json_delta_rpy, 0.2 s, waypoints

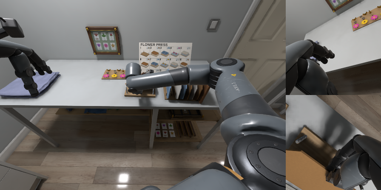R 662 -224 98, 81 -37 -45, -42 17 -89, 0, tips 17 40 123, 24 54 125, 6 54 124, -14 43 56. L 498 162 355, 0 0 -100, -100 0 0, 96, tips 17 13 122, 29 -106 123, 6 -107 125, -18 -107 121. Base. Head -22 43. Camera 127 -31 549, 67 -27 -69, -37 -93 0

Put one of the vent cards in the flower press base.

{"right": {"position": {"x": 2.0, "y": -0.7, "z": -10.2}, "rotation": {"roll": 0.0, "pitch": -0.1, "yaw": 0.1}, "thumb": {"thumb_x": 3.9, "thumb_y": 26.6, "thumb_z": -12.6}, "index": {"index_x": -1.0, "index_y": -16.0, "index_z": -7.0}, "middle": {"middle_x": 0.0, "middle_y": -11.1, "middle_z": -5.5}, "ring": {"ring_x": 0.1, "ring_y": 0.1, "ring_z": 0.0}}, "left": {"position": {"x": -0.4, "y": -0.3, "z": 0.1}}}
